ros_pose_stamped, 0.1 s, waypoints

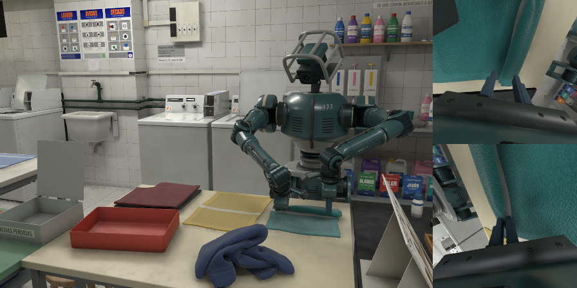R 441 -67 852, -65 1 -76, 76 0 -65, 7. L 458 92 877, -36 0 -93, -93 -1 36, 34. Base. Camera 1801 116 1397, -93 -31 -22, -31 95 -2
right_pose: {position: {x: 0.4411, y: -0.0672, z: 0.8515}, orientation: {x: -0.667, y: -0.661, z: 0.240, w: 0.246}}
right_gripper: {position: 0.0070}
left_pose: {position: {x: 0.4584, y: 0.0919, z: 0.8774}, orientation: {x: 0.700, y: -0.691, z: -0.130, w: 0.129}}
left_gripper: {position: 0.0342}
base: {forward: 0.0000, left: 0.0000, turn_left: 0.000}

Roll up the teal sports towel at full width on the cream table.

right_pose: {position: {x: 0.4410, y: -0.0671, z: 0.8517}, orientation: {x: -0.666, y: -0.663, z: 0.236, w: 0.246}}
right_gripper: {position: 0.0041}
left_pose: {position: {x: 0.4451, y: 0.0914, z: 0.8879}, orientation: {x: 0.709, y: -0.700, z: -0.060, w: 0.056}}
base: {forward: -0.0001, left: -0.0001, turn_left: 0.000}
